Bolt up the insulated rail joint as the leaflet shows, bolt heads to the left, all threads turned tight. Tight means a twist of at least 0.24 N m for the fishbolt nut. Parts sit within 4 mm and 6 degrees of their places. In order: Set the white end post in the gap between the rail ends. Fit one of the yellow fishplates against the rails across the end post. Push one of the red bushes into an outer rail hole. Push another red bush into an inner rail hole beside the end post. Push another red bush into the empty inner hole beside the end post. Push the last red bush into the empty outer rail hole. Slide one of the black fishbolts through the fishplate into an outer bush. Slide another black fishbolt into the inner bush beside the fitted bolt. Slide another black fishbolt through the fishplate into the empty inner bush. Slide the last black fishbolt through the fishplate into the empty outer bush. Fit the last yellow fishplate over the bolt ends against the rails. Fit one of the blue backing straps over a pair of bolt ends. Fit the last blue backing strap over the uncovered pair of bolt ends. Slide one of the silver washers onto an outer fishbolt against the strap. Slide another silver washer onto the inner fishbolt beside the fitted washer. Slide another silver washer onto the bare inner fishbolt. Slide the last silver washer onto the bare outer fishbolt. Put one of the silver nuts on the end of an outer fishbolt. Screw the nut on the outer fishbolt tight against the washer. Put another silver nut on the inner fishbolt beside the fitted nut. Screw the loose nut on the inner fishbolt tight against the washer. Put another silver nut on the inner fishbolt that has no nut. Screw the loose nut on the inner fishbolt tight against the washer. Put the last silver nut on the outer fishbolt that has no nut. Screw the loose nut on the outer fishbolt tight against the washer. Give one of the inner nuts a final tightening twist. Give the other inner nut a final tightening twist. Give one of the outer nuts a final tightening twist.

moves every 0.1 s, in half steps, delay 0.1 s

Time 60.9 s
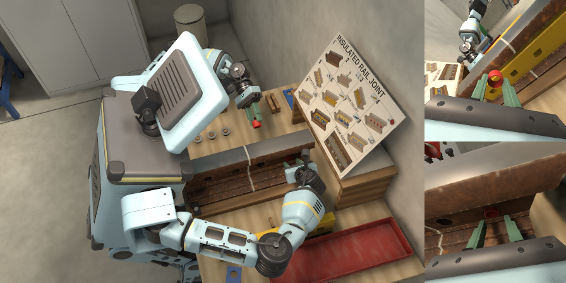C552 R543805452481559579597500524039e514755345 L510774476523534409444581516032e431756567

L507448396458500489500
R499496496500500500503 L511462400469500492500e554546458
R498470462 L508480437483500496500
R492444430500500500508 L503494479
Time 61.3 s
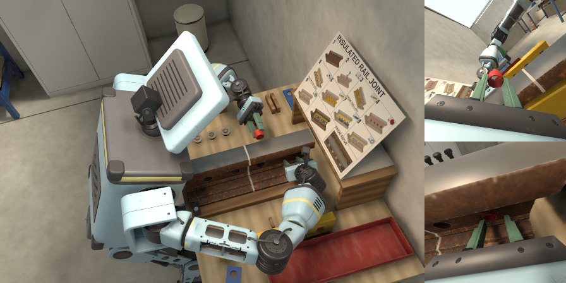C552 R543805453480559578597500524040e515754346 L511763454524503403451586490032e441767559

R479432415e473454415
R466426418
R454424432
R445420450500498500500
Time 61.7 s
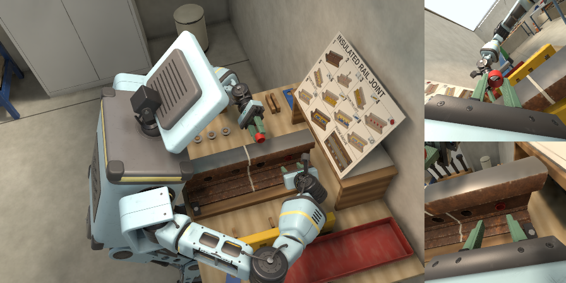C552 R538791437481559579597500524048e509746329 L512762451524500403451586488032e442768558

R433418481
R427418511
R424420532e496450501
R431428536e501448510
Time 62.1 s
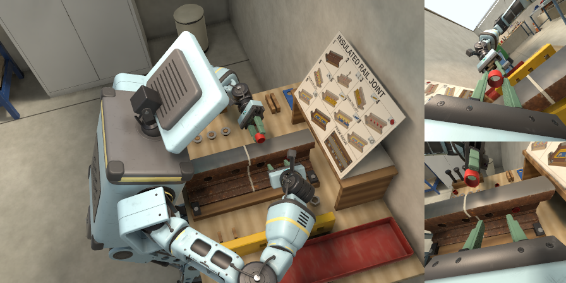C552 R525773432481559579597500524048e503737319 L512762451524500403451586488032e442768558

R456458525
R485486508
hold
R503500500
